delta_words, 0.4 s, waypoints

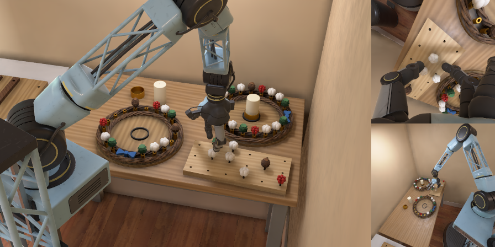R 104 1156 1313, -1 100 0, -30 0 95, 42, tips 0 -34 175, 30 124 157, 0 32 178, -30 124 157. Base. Camera 1271, 1 64 77, 100 -1 0

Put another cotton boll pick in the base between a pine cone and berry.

R left 1 down 51 close 1t500500500i500500501m500501500r500500500 B500500500
